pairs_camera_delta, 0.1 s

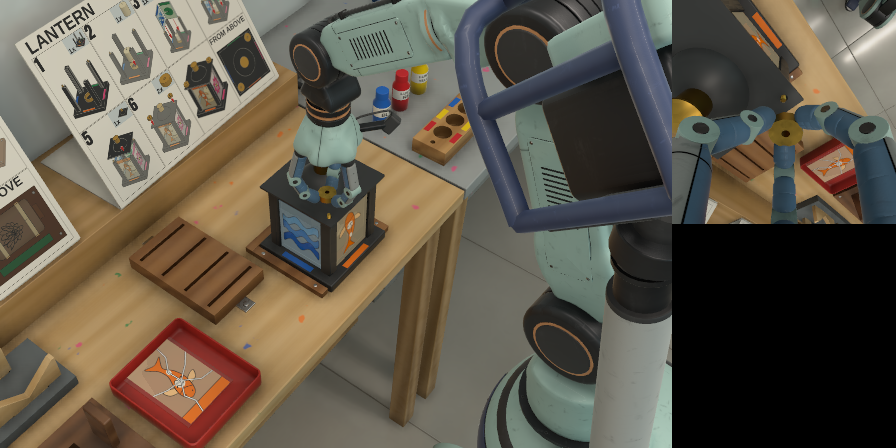R -12 -47 1239, -1 67 74, -28 71 -64, 19, tips 0 -16 146, 16 9 145, -16 10 146. Base. Camera 1099, 0 -67 -74

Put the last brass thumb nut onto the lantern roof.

position x=+1 y=-1 z=+0 rotation rx=+0.4 ry=+0.0 rz=-0.6 grip=-15 thumb thumb_x=+0 thumb_y=+14 thumb_z=-7 index index_x=-18 index_y=-9 index_z=-10 middle middle_x=+19 middle_y=-12 middle_z=-11
